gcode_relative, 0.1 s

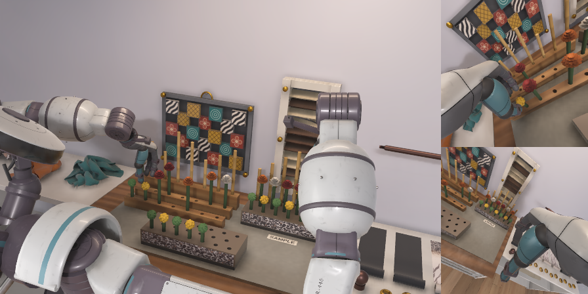R 488 -627 370, 0 0 -100, 100 0 0, 119, tips 21 -14 152, 30 130 154, 6 130 155. L 738 8 150, 0 1 -100, -100 1 0, 37, tips 21 -29 153, 34 -87 155, 9 -87 154. Base. Camera -539 -725 860, 87 31 -38, 36 -93 5

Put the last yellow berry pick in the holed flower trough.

T2 G91 G1 X-0.6 Y-0.8 Z-9.6 A0.0 B0.0 C0.0 S37.2
